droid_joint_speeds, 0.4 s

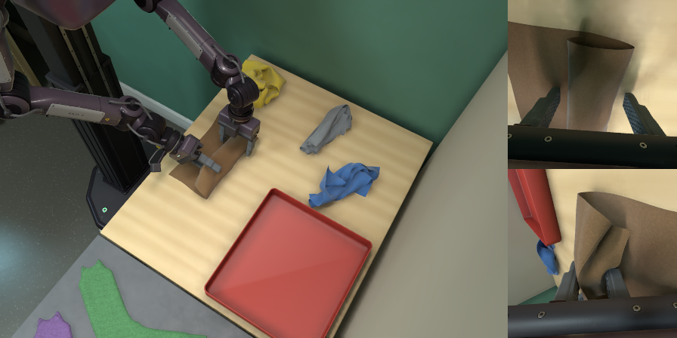R joints -13 10 -48 73 33 -4 -67, 391 -32 829, 82 17 -55, -55 0 -83, 28. L joints -4 -7 -9 77 -9 -72 -73, 399 74 825, 0 -17 -98, 100 0 0, 80. Torso joints 946. Base. Camera 799 -510 1957, -24 42 -88, 85 53 2

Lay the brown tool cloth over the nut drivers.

[0.00, 0.00, 0.00, 0.00, 0.00, 0.00, 0.00, 0.74, 0.02, 0.00, 0.00, -0.08, 0.00, 0.06, 0.00, 0.27, 0.000, 0.000, 0.000, 0.000]
